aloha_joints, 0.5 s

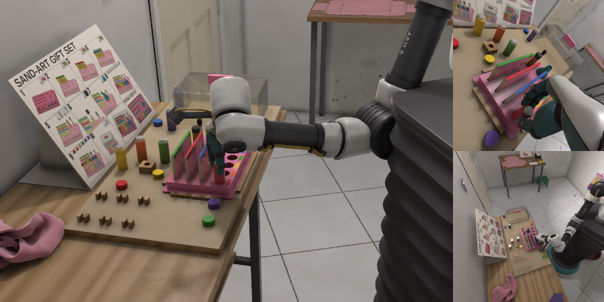R joints 14 -3 91 -42 -105 84, 417 -319 926, 0 0 -100, -8 -100 0, 17, tips 15 30 124, 24 62 125, 7 62 125, -10 42 56, -22 42 51. Torso joints 452. Base. Camera 646 716 1541, -20 -85 -48, -96 26 -5
[0.249, -0.052, 1.594, -0.729, -1.836, 1.464, 0.18, 0.015, 0.030, 0.124, 0.024, 0.062, 0.125, 0.007, 0.062, 0.125, -0.010, 0.042, 0.056, -0.022, 0.042, 0.051, 0.452, 0.000, 0.000, 0.000]

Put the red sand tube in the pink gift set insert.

[0.240, -0.051, 1.579, -0.724, -1.817, 1.481, 0.02, 0.016, 0.041, 0.121, 0.023, 0.057, 0.124, 0.006, 0.056, 0.123, -0.010, 0.043, 0.056, -0.022, 0.042, 0.051, 0.452, 0.000, 0.000, 0.000]
